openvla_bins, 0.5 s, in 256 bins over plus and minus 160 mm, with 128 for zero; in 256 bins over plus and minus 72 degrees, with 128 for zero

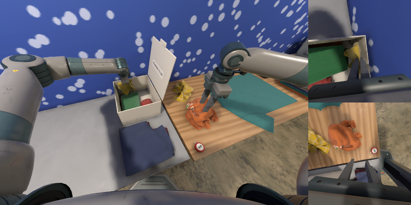R 260 16 535, 0 66 75, 0 75 -66, 44. L -232 -168 819, -19 13 97, -27 -96 8, 7. Base. Head 0 49. Camera 691, 0 -66 -75

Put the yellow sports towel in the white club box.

128 128 128 128 128 128 88 139 162 121 128 128 128 8 128 128 128 128 128
